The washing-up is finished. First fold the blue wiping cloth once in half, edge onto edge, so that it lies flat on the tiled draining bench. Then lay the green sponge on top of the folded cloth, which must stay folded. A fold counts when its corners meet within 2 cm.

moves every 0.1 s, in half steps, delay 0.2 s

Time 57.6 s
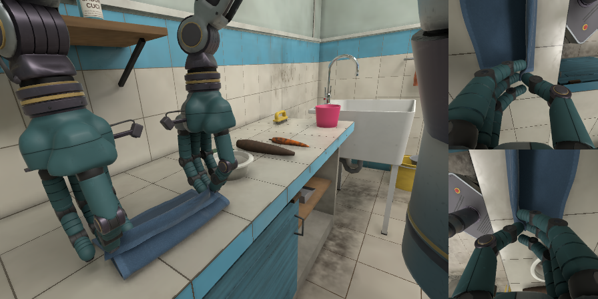C518 R484566386498600496428502569001t500487731i537497731m500517736r463497730e562399368 L437566338508600498572493431001t500510730i537495731m500481736r463497731e470376323

R492498510 L491496508503500505500
hold
hold
hold
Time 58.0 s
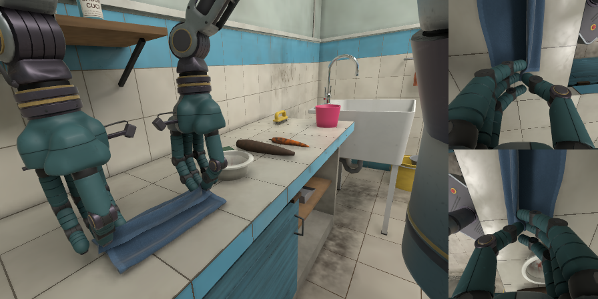C518 R479567392498600496428501569002t500487731i537497731m500517736r463497730e561405371 L432567343506600501572496431001t500510730i537495731m500481736r463497731e469377324

hold
hold
hold
R502496499 L501496497
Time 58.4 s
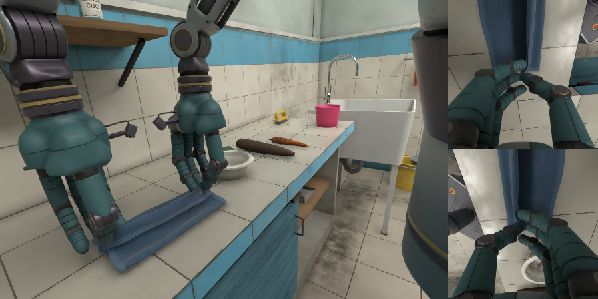C518 R479567391497600496428500569001t500487731i537497731m500517736r463497730e561404370 L432567343505600501572497431001t500510730i537495731m500481736r463497731e469377324

hold
R501496497
hold
R502496499
hold
R503498501 L502498499
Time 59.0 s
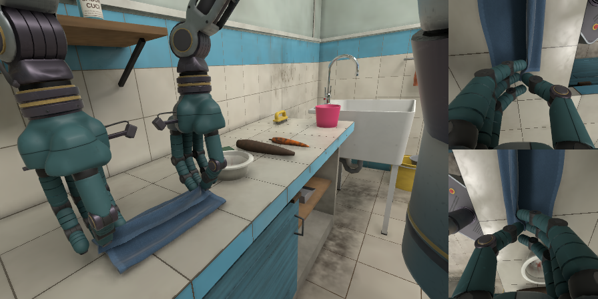C518 R478567392497600496428500569001t500487731i537497731m500517736r463497730e561404370 L432567343505600501572497431001t500510730i537495731m500481736r463497731e469377324

R502500503 L500500504
R499504510 L499502510
R499508517 L497506518499500498500e486522509
R498516523 L495514522e481528512
R494522525 L493522526501500502500
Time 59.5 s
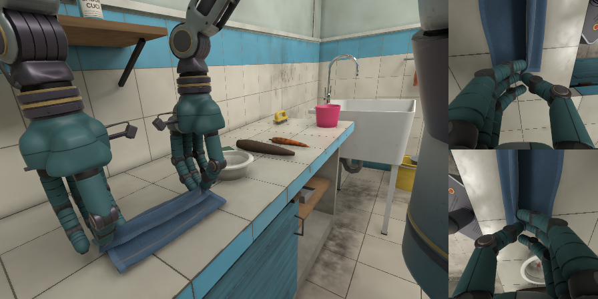C518 R478568393497600497428500569001t500487731i537497731m500517736r463497730e561405371 L431568344505600501572497431001t500510730i537495731m500481736r463497731e468378324

R493524523501500502500 L491524522
R496524517 L493524516
R496518509 L495518508
R499512503 L498512504
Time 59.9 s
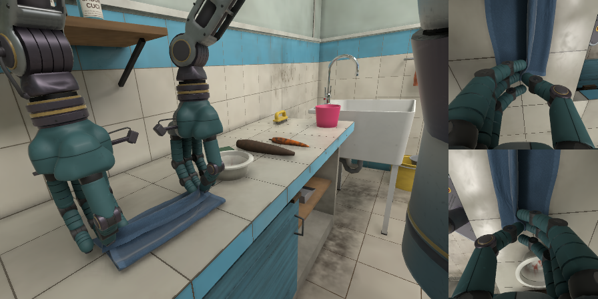C518 R477572397498600496428501569002t500487731i537497731m500517736r463497730e560412374 L429572349505600501572497431001t500510730i537495731m500481736r463497731e466383327

R500506500 L500506500
L502500499
hold
hold
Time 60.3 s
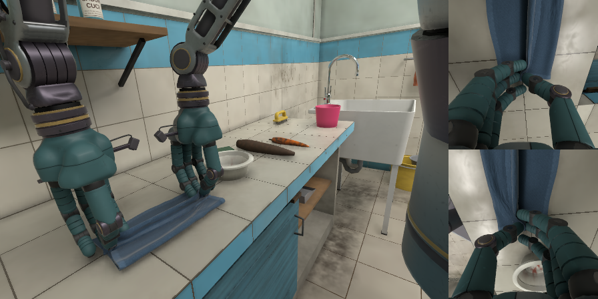C518 R476576399497600496428500569002t500487731i537497731m500517736r463497730e559415375 L428576351505600501572497431001t500510730i537495731m500481736r463497731e464386329

L502496499
hold
R503496501t500510495i500505501m500487495r500505501 Lt500493496i500498500m500513495r500496501
Rt500499499i500515503m500496497r500515503 Lt500504500i500490502m500505497r500489503
Rt500491501i500521504m500502498r500521504 Lt500511502i500486503m500500498r500484503
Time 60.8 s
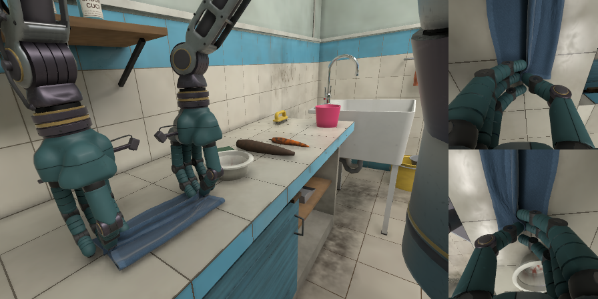C518 R476576399497600497428500569002t500487731i537497731m500517736r463497730e559415375 L428576351505600502572498431001t500510730i537495731m500481736r463497731e464386329

Rt500490501i500519503m500503498r500518503 Lt500512503i500487503r500487503
Rt500490501i500511501 Lt500512502m500499499
Rt500492501 Lt500509502
Ri500501500 Lt500507501i500499500
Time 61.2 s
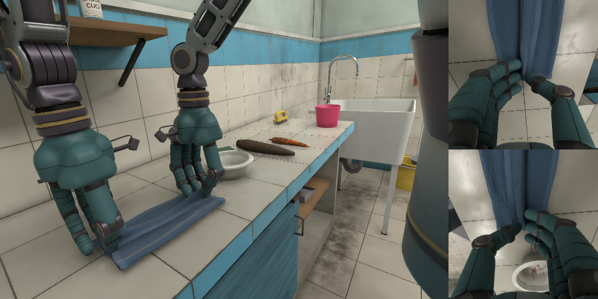C518 R476576399497600497428500569011t500480732i537518735m500519734r463517734e559415375 L428576351505600502572498431010t500519731i537482734m500481734r463482734e464386329

R502496499t500494500i500503500m500502500r500503500 L502496499t500507501i500497500m500497500r500497500
R494494506t500495500 L494494506501500502500
R487492513t500494500i500504500m500503500r500504500 L487492513502500503500t500505500i500496500m500496500r500496500
R481494519503500501500t500495500i500503500m500503500r500504500 L481494522t500504500i500497500m500497500r500496500
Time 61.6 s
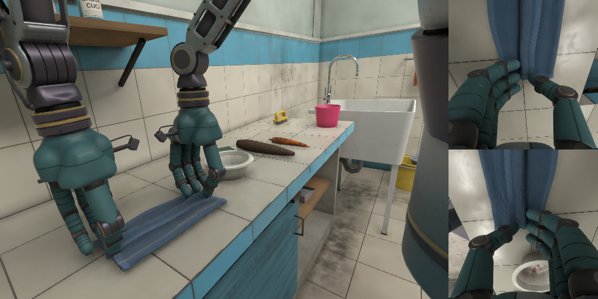C518 R475576400497600497428500569020t500473732i537521734m500521734r463521734e559416375 L428576351504600502572498431021t500528733i537479734m500479734r463479735e464386329

R478496521i500504500m500505500r500505500 L477496524501502502500t500504499i500496500m500496500r500496500
R474496523502500503500t500499500i500504500 L474496526501502502500t500501499i500496500m500496500r500496500
R474494526502500503500t500499500i500505500m500505500r500504500 L474494526502500503500i500496500m500496500r500496500
R477496527i500504500m500504500r500504500 L475494525t500501500i500496500m500496501r500495500
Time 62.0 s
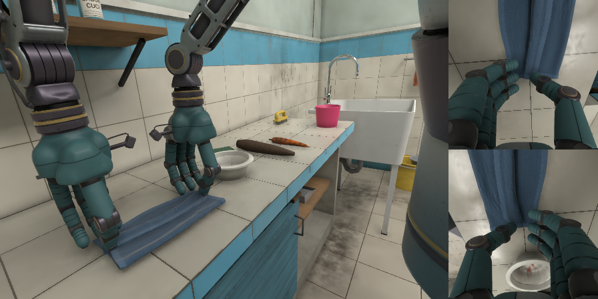C518 R471575403497600498428500569029t500468732i537525734m500525734r463525734e558419375 L424576355503600502572499430029t500532732i537475735m500475734r463475735e463387330

R477496527502500503500t500499500i500504500m500504500r500504500 L475496525t500502500i500496500m500496500r500496500
R475496525t500497500i500504500m500504500r500504500 L474496526504500502500t500503500i500495500m500495500r500495500
R474496523502500503500t500498500 L475496528t500502500i500497500m500497500r500497500
R474496523504500502500t500495500i500504500m500504500r500505500 L474494523502500503500t500504500i500495500m500495500r500495500
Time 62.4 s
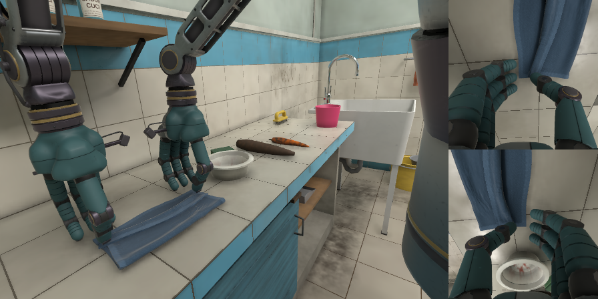C518 R465575409496600498428498569034t500467732i537530735m500530734r463530734e558426377 L418575361503600503572500431035t500534732i537471735m500471735r463470735e463389332

R475496525 L475496525502500503500t500504500
R477496524502500503500t500497500m500503500r500503500 L474496523t500503500
R479494523503500505500 L478494521502500503500t500501500i500499500
R483488518i500501500 L481486519
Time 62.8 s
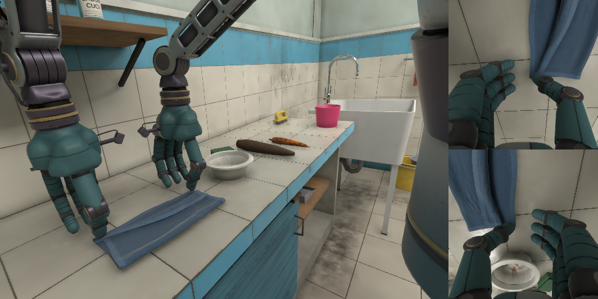C518 R460575414495600499428497569042t500463732i537534735m500534734r463535735e557435378 L412575367501600505572502431043t500538732i537466735m500466734r463466735e462391333

R485476514 L486476516
R491464508 L491462508
R497456502 L496454505
R502464499 L500466500
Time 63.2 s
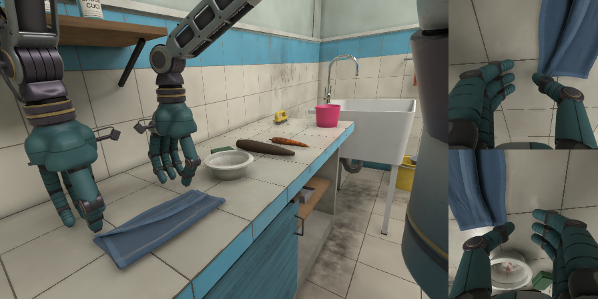C518 R455573418494600500428495569044t500463732i537535735m500535734r463535735e557441379 L408573371500600505572503431045t500538732i537465735m500465734r463465735e461392335

R503482498 L502484499
hold
hold
hold
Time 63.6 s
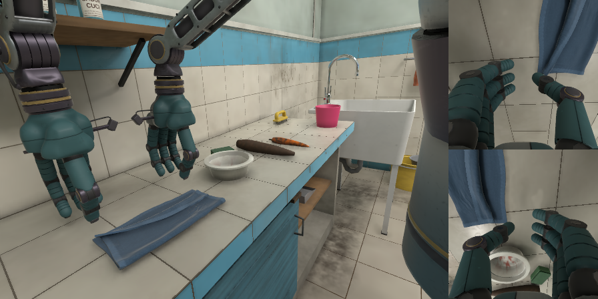C518 R455568419493600500428495569044t500463732i537535735m500535734r463535735e557438379 L408568371500600505572504431045t500538732i537465735m500465734r463465735e463388334

R505494497
hold
R507494496 L503494498
R507494496
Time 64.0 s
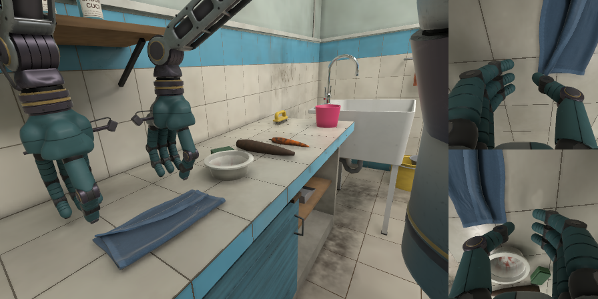C518 R455568419493600500428495569044t500463732i537535735m500535734r463535735e557438379 L408568371500600505572504431045t500538732i537465735m500465734r463465735e463388334

hold
hold
hold
R513494487499500506500 L519494497508500497500
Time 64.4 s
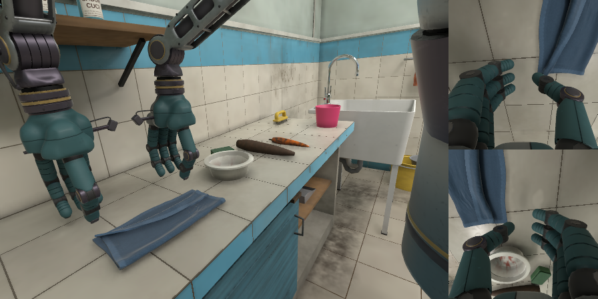C518 R455568419493600500428495569044t500463732i537535735m500535734r463535735e557437379 L408568371500600505572504431045t500538732i537465735m500465734r463465735e463388334

R522492475499500513500 L537492495516502495500e494502457
R531486466498500515500 L546490490517502494500e495500447
R535486462496498517500 L552490493522502493500e496500441
R538490455494498520500 L564492493525500491500e496502427
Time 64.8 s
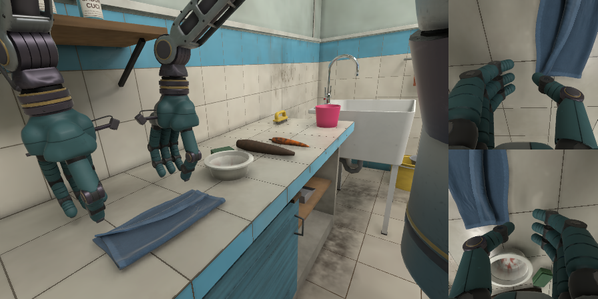C518 R458567415486599500428490569044t500462732i537535735m500535734r463535735e560422380 L413567371503599513571507430045t500538732i537465735m500465734r463465735e464386328

R542494443492496524500 L582496491530502491500e496506411
R550498433490496525500 L599498492532504491500e496512396
R550504433488496522500 L602502493533504493500e495524390
R543512437490496518500 L592510496529504494500
